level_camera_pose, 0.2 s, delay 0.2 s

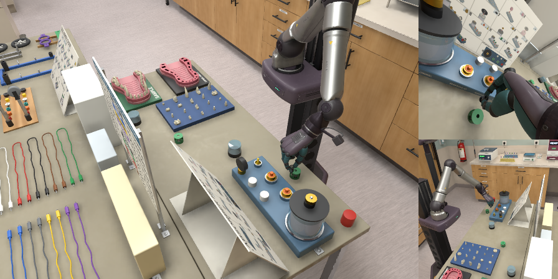R 247 836 763, 0 100 1, -96 1 -29, 4, tips 15 33 124, 16 58 125, 7 45 63, -10 43 56, -22 42 51. Base. Camera 923, -3 67 74, 100 5 0
R562709441500600501404501471004t500500500i500500500m500500500r500500500l500500500 B500500500

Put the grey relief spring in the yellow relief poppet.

R539701452500600500402500482000t501510497i502490496l501500500
